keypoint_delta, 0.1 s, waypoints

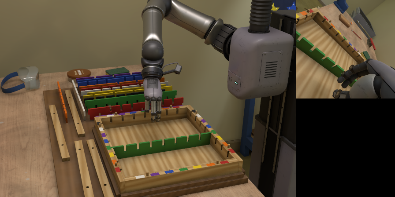R 21 532 1079, -3 100 -6, 0 -6 -100, 12, tips 13 27 105, 20 52 105, 6 52 106, -8 34 55. Base. Camera 636, 0 40 92, 100 0 0

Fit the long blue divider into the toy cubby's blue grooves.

R468499562507501496489501508t500501500m500500500r500499500 B501501500
